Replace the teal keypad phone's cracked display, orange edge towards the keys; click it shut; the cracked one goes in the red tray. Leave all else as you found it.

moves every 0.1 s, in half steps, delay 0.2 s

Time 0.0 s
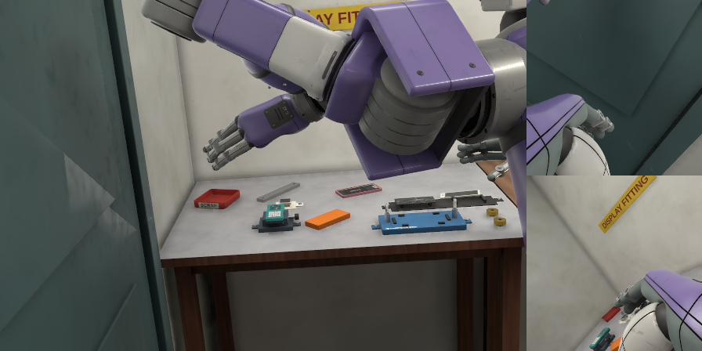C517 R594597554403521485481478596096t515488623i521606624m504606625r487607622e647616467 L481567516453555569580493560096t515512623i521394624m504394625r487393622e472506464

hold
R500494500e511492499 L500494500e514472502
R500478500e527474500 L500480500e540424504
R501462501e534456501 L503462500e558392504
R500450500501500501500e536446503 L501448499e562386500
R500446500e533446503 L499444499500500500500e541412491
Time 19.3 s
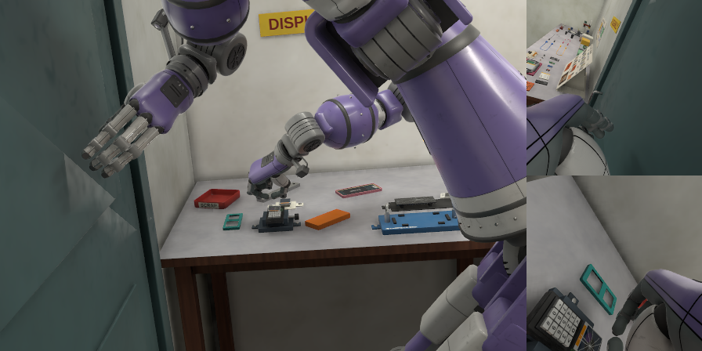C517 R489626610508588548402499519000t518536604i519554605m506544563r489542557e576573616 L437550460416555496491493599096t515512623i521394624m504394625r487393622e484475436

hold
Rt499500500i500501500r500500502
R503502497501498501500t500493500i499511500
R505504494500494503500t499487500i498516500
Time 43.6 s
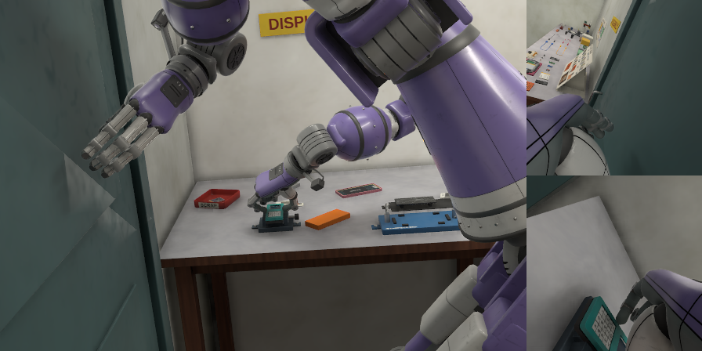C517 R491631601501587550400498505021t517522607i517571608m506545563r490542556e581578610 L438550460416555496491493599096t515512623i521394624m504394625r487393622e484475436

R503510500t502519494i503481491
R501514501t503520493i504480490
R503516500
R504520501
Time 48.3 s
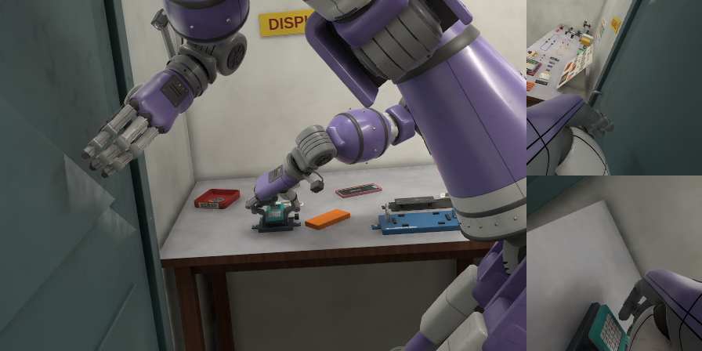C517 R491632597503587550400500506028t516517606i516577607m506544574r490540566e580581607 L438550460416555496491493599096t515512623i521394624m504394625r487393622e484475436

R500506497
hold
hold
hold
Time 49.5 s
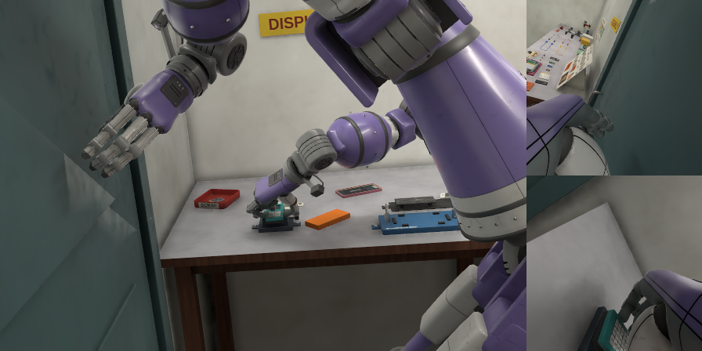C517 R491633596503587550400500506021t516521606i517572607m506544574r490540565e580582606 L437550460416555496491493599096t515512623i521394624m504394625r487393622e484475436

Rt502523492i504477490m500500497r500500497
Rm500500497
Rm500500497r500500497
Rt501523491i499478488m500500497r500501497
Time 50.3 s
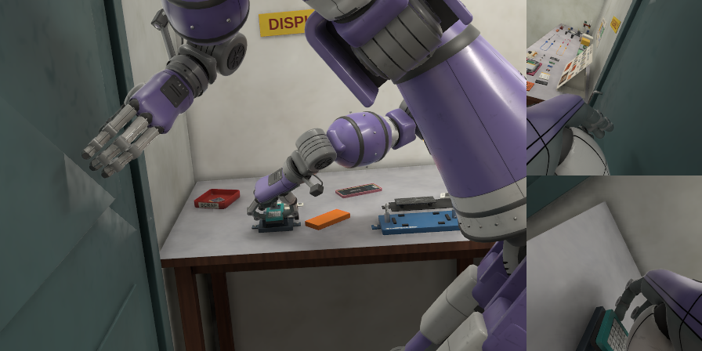C517 R491633596503587550400499507021t517522607i521571608m506544566r490541558e580583606 L438550460416555496491493599096t515512623i521394624m504394625r487393622e484475436

R501496499t503523490m500501498r500501499
R500492500
R500486500
R500482497
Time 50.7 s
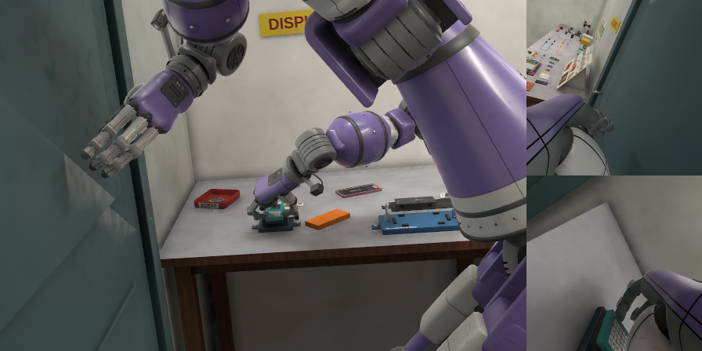C517 R491633596503587550400500506021t517522607i521571608m506545564r490542556e580582606 L437550460416555496491493599096t515512623i521394624m504394625r487393622e484475436

R500480497
R500480497
R500480497
hold
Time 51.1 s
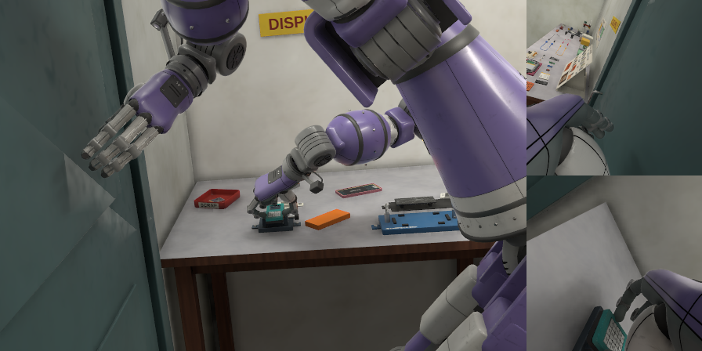C517 R491630596503587550400500506021t519523608i522571609m506545563r490543556e580582607 L437550460416555496491493599096t515512623i521394624m504394625r487393622e484474436

hold
hold
hold
R500500500497502503500t502519492i498480490r500501500
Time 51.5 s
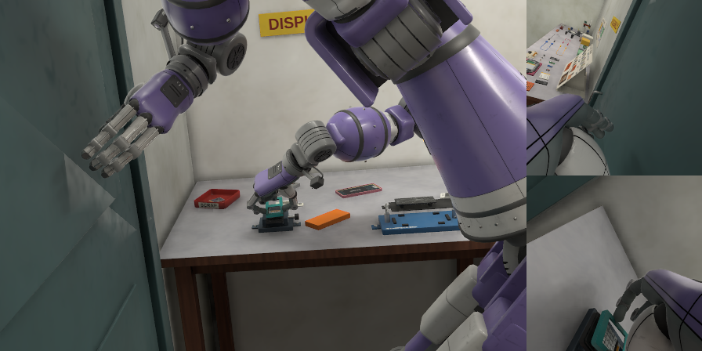C517 R491629596503587550400500506020t518523607i522571609m506545563r490543556e580582607 L438550460416555496491493599096t515512623i521394624m504394625r487393622e484475436

R499502501493504505500t502516493i498483491e502494507
R499502501492504503500t502514494i499485492
R500502503492502503500t501513494i502487494
Rt500512495i502489495
R500500500i501490496
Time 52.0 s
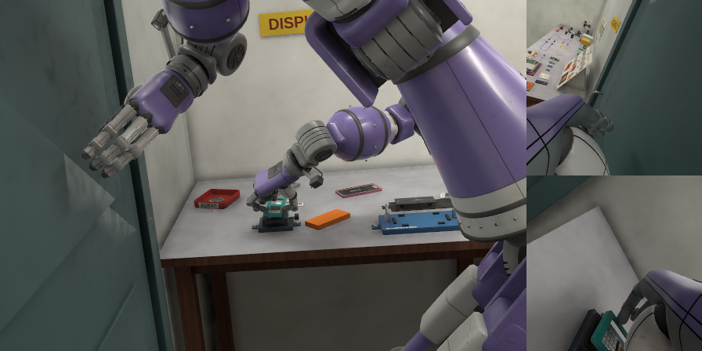C517 R491629596502589546400498508021t520521608i517571608m506545563r490543556e581580608 L438550460416555496491493599096t515512623i521394624m504394625r487393622e484475436

Rt499511496
hold
Rt499510496i501491496
R500500500497494494500i501491497
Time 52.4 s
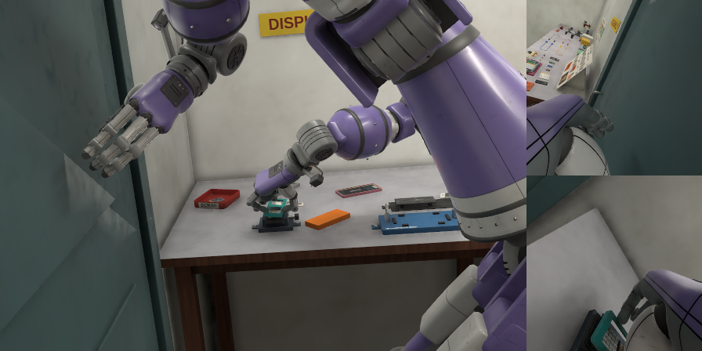C517 R491629596501590545400497508021t520521607i517571608m506545563r490543556e581580608 L438550460416555496491493599096t515512623i521394624m504394625r487393622e484475436

R500502500492488488500
R497504500491486486500
R497506500492488488500
hold
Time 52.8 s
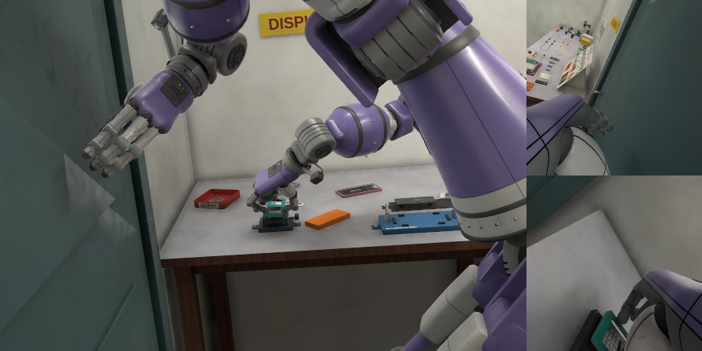C517 R491630596504591542400503502021t519521607i517571608m506545563r490543556e579578612 L438550460416555496491493599096t515512623i521394624m504394625r487393622e484475436

R500500500500498497500
Rt499509497
R500500500
R500500500499500501500
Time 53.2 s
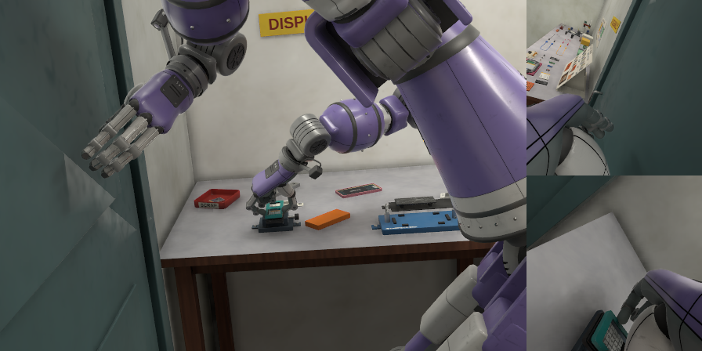C517 R491630595506591540400508498021t519521607i517571608m506545563r490543556e578577613 L438550460416555496491493599096t515512623i521394624m504394625r487393622e484475436

R500502500496500504500
R503504500496500507500
R501506501
R500506500
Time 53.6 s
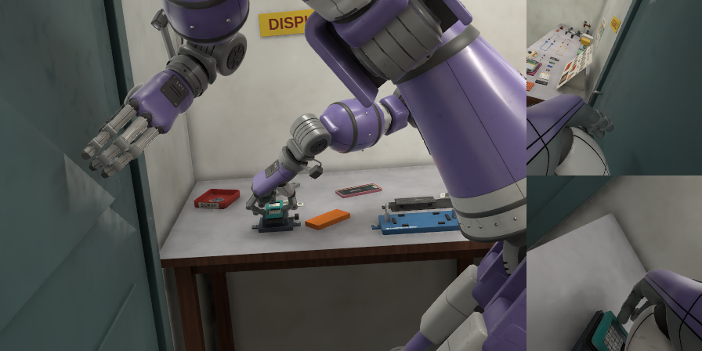C517 R491631595504592538400506498021t518521607i517571608m506545563r490543556e580576613 L438550460416555496491493599096t515512623i521394624m504394625r487393622e484475436

R500506500
R500504500
hold
R500502500t498509497
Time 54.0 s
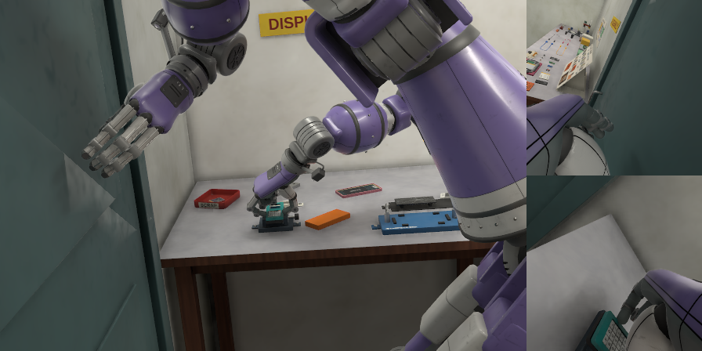C517 R491632595503592538400504498022t518521607i517571608m506545563r490543556e580576613 L438550460416555496491493599096t515512623i521394624m504394625r487393622e484475436

hold
hold
R500500500500504500500t499505498i501495498
Rt501500500i500499500
R500500500500502500500t501499500i500501500
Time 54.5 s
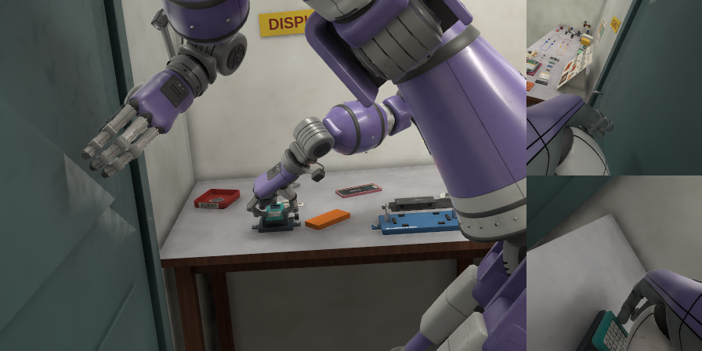C517 R491632595503592538400504499022t518521607i517571608m506545563r490543556e580577612 L438550460416555496491493599096t515512623i521394624m504394625r487393622e484475436

Rt500498500i500502500
Rt500497500i500503500
Rt499496500
Ri499503500m500499502r500499501
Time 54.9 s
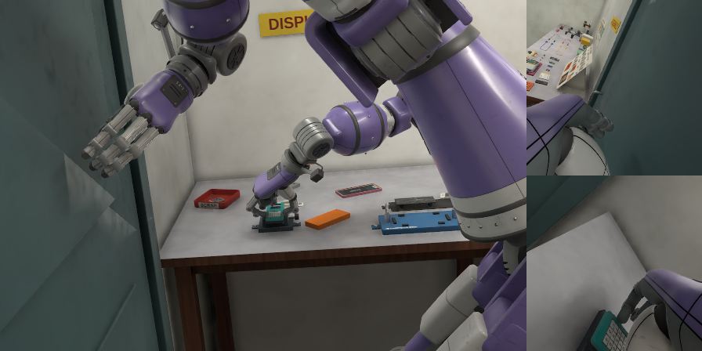C517 R491632595504592538400504500024t518520607i517573608m506545563r490543556e580577612 L438550460416555496491493599096t515512623i521394624m504394625r487393622e484475436

R499500501t499499500m500499505r500499505
R499500507507504501500t499500500m500498507r500499505
R501498514516506504500t499501500m500499507r500499505
R502498518519506506500m500500506r500499505
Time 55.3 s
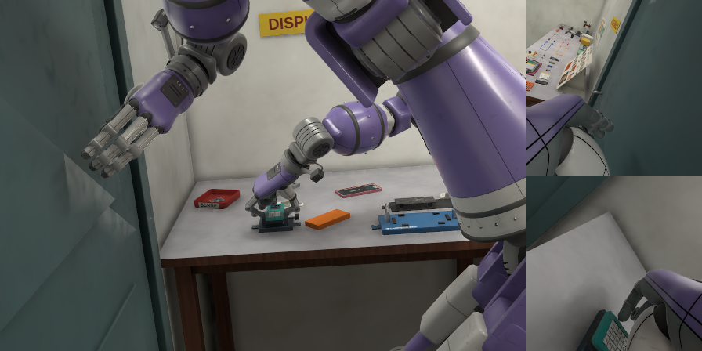C517 R491632596504592540400504501028t517517607i516576608m506544567r490542560e580578612 L438550460416555496491493599096t515512623i521394624m504394625r487393622e484475436

R504498520517506505500r500499504
R501500517511504502500m500500503r500499504
R501500511r500499502
Rm500500501
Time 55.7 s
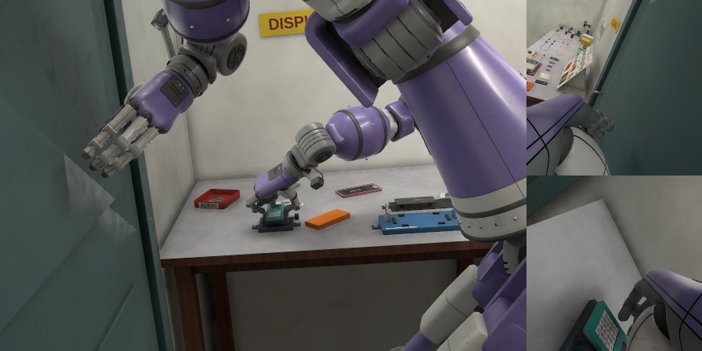C517 R492631600503587550400500505027t517518607i516576608m506543573r490541565e581579610 L438550460416555496491493599096t515512623i521394624m504394625r487393622e484475436

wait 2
Rt500505500i501495500
hold
Ri501495500
Ri500495500
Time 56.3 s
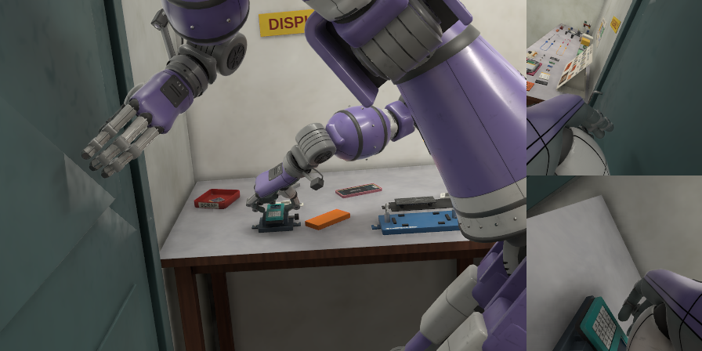C517 R492631601503587550400500505024t517520607i516574608m506543574r490540566e581579610 L438550460416555496491493599096t515512623i521394624m504394625r487393622e484475436

Rt500500499i500495500
Rt500503498i501494497m500500499r500500499
Rt500511496i502488494m500500497r500500497
R501502501t501517494i503483491
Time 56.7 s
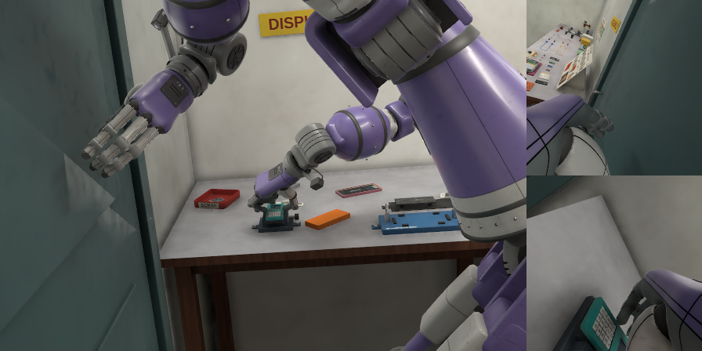C517 R491631601503587550400500505021t517521607i517570609m506543574r490540566e581579610 L438550460416555496491493599096t515512623i521394624m504394625r487393622e484475436

Rm500500497r500500497
Rt502519493i504481491m500500497r500500497
Rm500500497
Rt501519493m500500497r500500497
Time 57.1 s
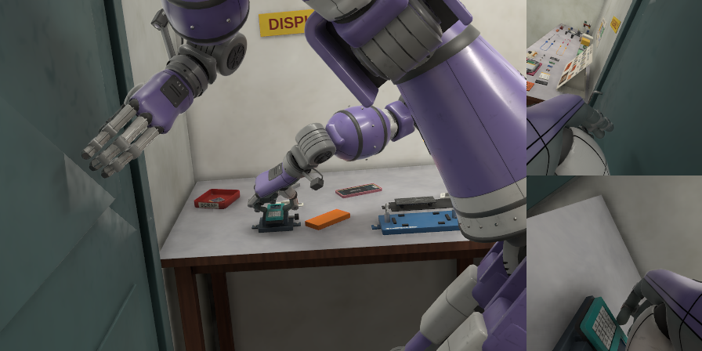C517 R491631601503587550400500505020t517521607i517571608m506543571r490540563e581579610 L438550460416555496491493599096t515512623i521394624m504394625r487393622e484475436

Rm500500497r500501497
R501504499
R501506499m500500497r500501497
R501508499
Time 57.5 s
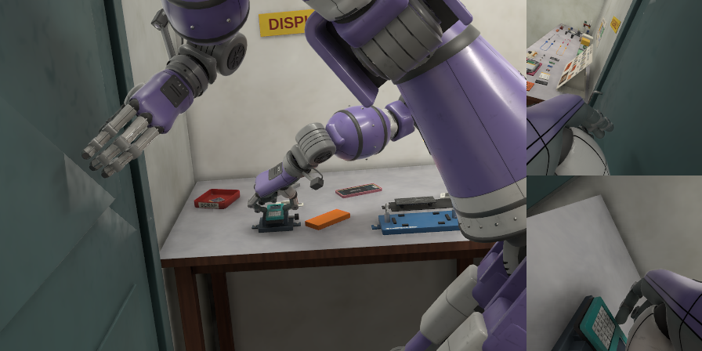C517 R492631601503586550400500506020t517521607i518571608m506544567r490541559e581579610 L438550460416555496491493599096t515512623i521394624m504394625r487393622e484475436

hold
Rm500501498r500501499
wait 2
R501508499500502500500
R501506499503504500500
R501506499503502500500
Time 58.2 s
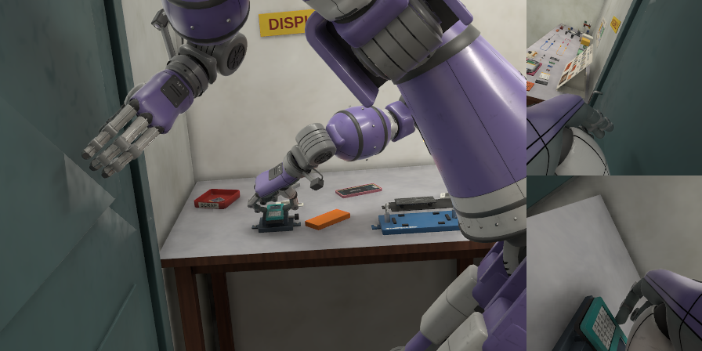C517 R491631601502586550400499506021t517521607i518571608m506545563r490543556e581579609 L438550460416555496491493599096t515512623i521394624m504394625r487393622e484475436

hold
hold
R500504500500500500500
R500502500501502501500
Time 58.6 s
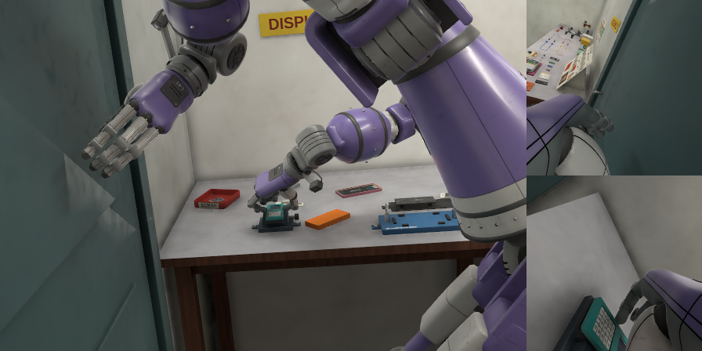C517 R492631601503586551400498508021t516522607i518571608m506545563r490543556e581580608 L438550460416555496491493599096t515512623i521394624m504394625r487393622e484475436

hold
hold
R500502500499498499500t503517494i502482492r500501500
R500502500499496499500t503515495i501484493m500501499
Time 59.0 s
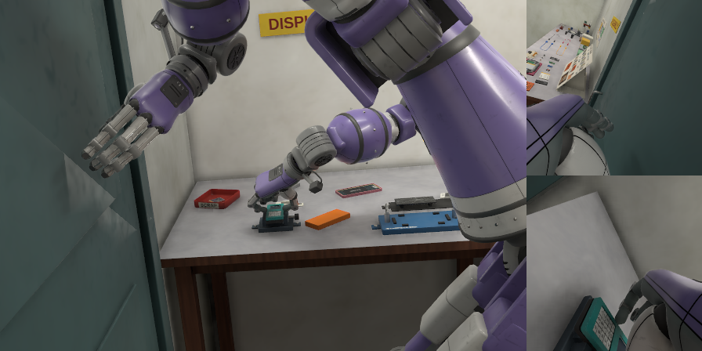C517 R492631601503585552400498509021t516522607i519571608m506545563r490543556e581580608 L438550460416555496491493599096t515512623i521394624m504394625r487393622e484475436

Rt503513496i501486494
R500502500499496499500t502512496i501487495
Rt501511496i501488495
Rt501510497i501489496
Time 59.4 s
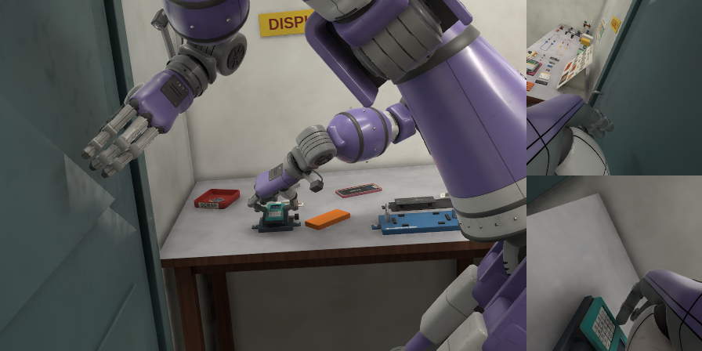C517 R491631601502586551400499506021t517521607i517570608m506545562r490543556e581579609 L438550460416555496491493599096t515512623i521394624m504394625r487393622e484475436

hold
R500502500t501509497i502490496
hold
R500500500500498500500
R500498500500496500500
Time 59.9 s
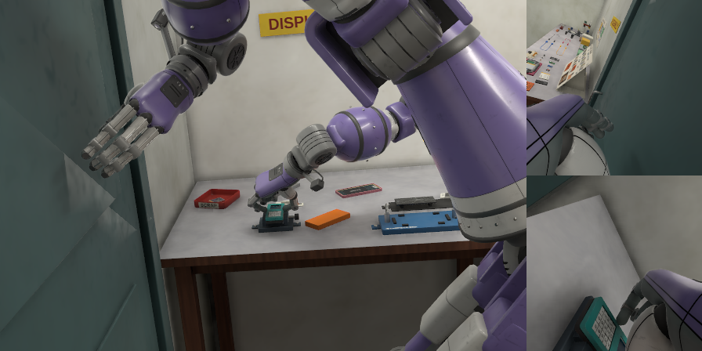C517 R491631601502586551400499506021t517521607i517570608m506546562r490543556e581579609 L438550460416555496491493599096t515512623i521394624m504394625r487393622e484475436

R500496500i501490496
R500496500501498501500
hold
R500500500500498500500
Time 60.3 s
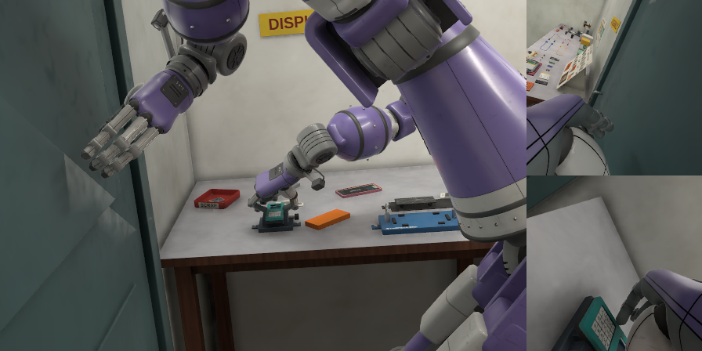C517 R491631601501586551400499504021t518521607i517570608m506546562r490543556e582578610 L438550460416555496491493599096t515512623i521394624m504394625r487393622e484475436

hold
hold
R500498500499508501500t500510497i502489496m500499501
R499496501497514503500t501516494i503484492r500499500
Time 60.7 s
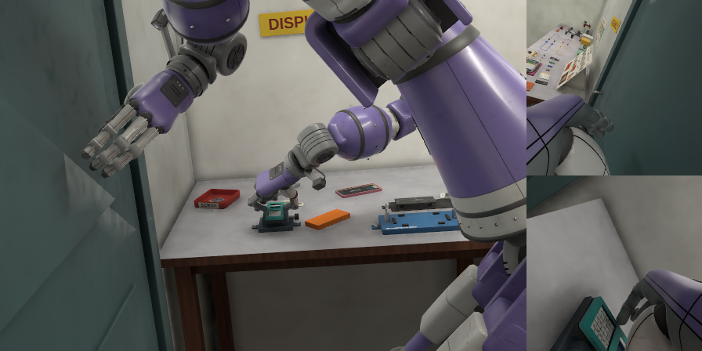C517 R491631601500586551400499503021t518521607i517570608m506546562r490543556e582578610 L438550460416555496491493599096t515512623i521394624m504394625r487393622e484475436

R497498500497510503500t501518493i504482491
R499500499499504501500t501519493
R500500500i503481491
Rr500501500
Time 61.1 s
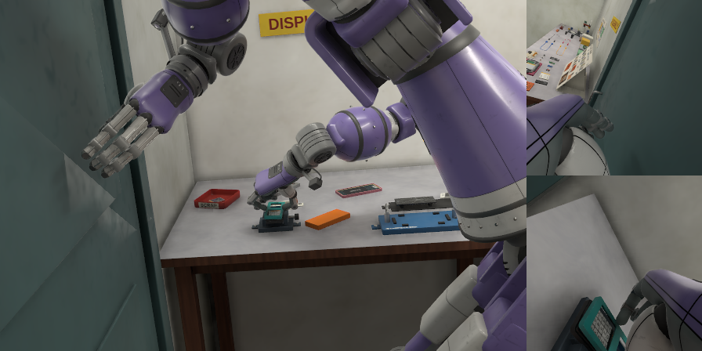C517 R491630601502587550401497510021t518521607i518570608m506545563r490543556e581580608 L438550460416555496491493599096t515512623i521394624m504394625r487393622e484475436

Rt501517494i502483492m500501499
hold
hold
R500500500498496496500
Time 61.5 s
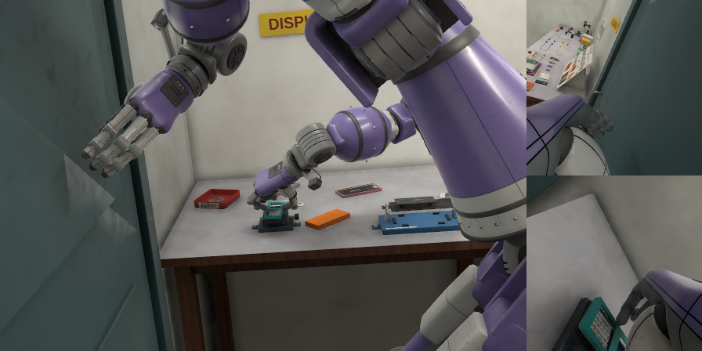C517 R491630601502587550401497510021t518521607i517570608m506545563r490543556e582580608 L438550460416555496491493599096t515512623i521394624m504394625r487393622e484475436

R500502500497490492500
R499502501498490493500
R500502500498494496500
hold
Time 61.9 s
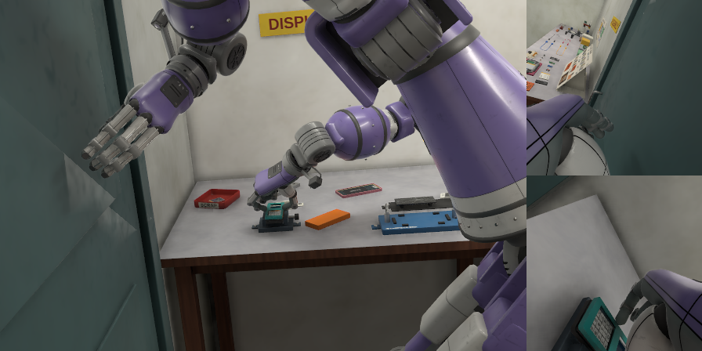C517 R491630601503587549400501506021t518521607i518570608m506546562r490544556e581578610 L438550460416555496491493599096t515512623i521394624m504394625r487393622e484475436

hold
R500500500499502501500
R500502500500504503500
R500504500500504503500
